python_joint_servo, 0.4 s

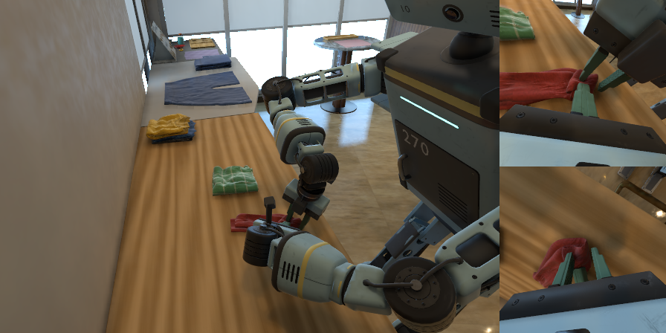R joints 102 24 -105 117 64 -90 57, 393 -101 828, 16 -20 -97, -62 74 -25, 33. L joints 82 10 -80 64 -58 71 -91, 428 -89 830, -53 -68 -50, -79 62 0, 0. Torso joints 438. Base. Camera 652 506 1445, -18 -82 -55, -97 24 -4
right.servo_j([1.776, 0.416, -1.827, 2.036, 1.112, -1.575, 0.992])
right.gripper.move(0.033)
left.servo_j([1.425, 0.171, -1.403, 1.110, -1.011, 1.242, -1.593])
left.gripper.move(0.000)
torso.move(0.438)
base.move(0.000, 0.000, 0.000)

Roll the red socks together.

right.servo_j([1.765, 0.415, -1.836, 2.028, 1.096, -1.565, 0.990])
left.servo_j([1.425, 0.171, -1.402, 1.109, -1.011, 1.243, -1.594])
left.gripper.move(0.003)
